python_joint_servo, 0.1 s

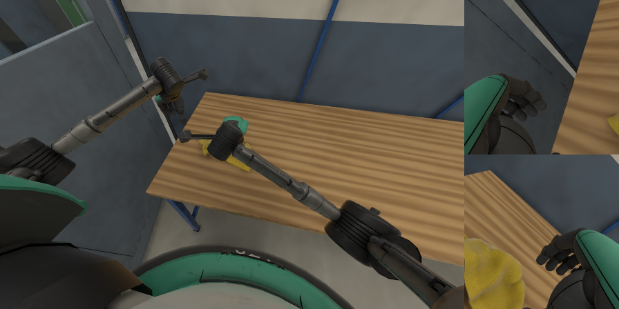R joints 41 5 -65 106 -10 -92 59, 455 99 191, 28 -1 -96, 96 9 28, 56, tips 15 11 124, 21 82 125, 4 82 125, -12 83 122, -28 85 109. L joints 45 52 -42 109 29 -100 78, 513 311 210, 0 0 -100, -70 -71 0, 55, tips 15 -12 124, 21 -82 126, 4 -82 125, -12 -83 122, -28 -85 109. Torso joints 336. Base. Head 12 50. Camera 94 16 585, 59 13 -79, 21 -98 -1
right.servo_j([0.711, 0.088, -1.131, 1.847, -0.182, -1.614, 1.032])
right.gripper.move(0.056)
right.move_thumb(0.015, 0.011, 0.124)
right.move_index(0.021, 0.082, 0.125)
right.move_middle(0.004, 0.082, 0.125)
right.move_ring(-0.012, 0.083, 0.122)
right.move_little(-0.028, 0.085, 0.109)
left.servo_j([0.791, 0.906, -0.726, 1.896, 0.501, -1.751, 1.363])
left.gripper.move(0.055)
left.move_thumb(0.015, -0.012, 0.124)
left.move_index(0.021, -0.082, 0.126)
left.move_middle(0.004, -0.082, 0.125)
left.move_ring(-0.012, -0.083, 0.122)
left.move_little(-0.028, -0.085, 0.109)
torso.move(0.336)
base.move(0.000, 0.000, 0.000)
head.move(0.210, 0.874)

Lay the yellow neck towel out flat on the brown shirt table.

right.servo_j([0.728, 0.113, -1.132, 1.821, -0.143, -1.749, 1.206])
left.servo_j([0.790, 0.907, -0.727, 1.896, 0.500, -1.749, 1.363])
left.move_thumb(0.015, -0.011, 0.124)
left.move_index(0.021, -0.082, 0.125)
left.move_little(-0.027, -0.085, 0.109)
torso.move(0.337)
